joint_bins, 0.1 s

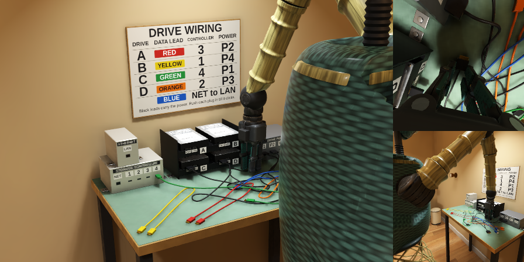R joints 135 7 5 113 -17 -24 97, 676 -214 30, 0 4 -100, -99 -14 0, 23. Torso joints 596. Base. Camera -493 692 619, 82 -49 -30, -52 -85 -3

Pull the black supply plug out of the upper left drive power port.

128 128 128 128 128 128 128 29 128 128 128 128
